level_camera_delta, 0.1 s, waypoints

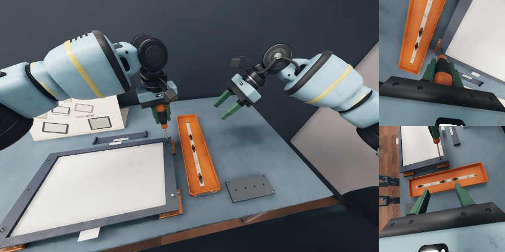R 112 280 366, -64 76 -11, -18 -1 98, 62. L -95 296 337, 1 100 0, -92 1 -39, 29. Base. Head -10 45. Camera 493, 0 70 71, 100 0 0

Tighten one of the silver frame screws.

R500500500500500500500 L499499501500544500471 B500500500
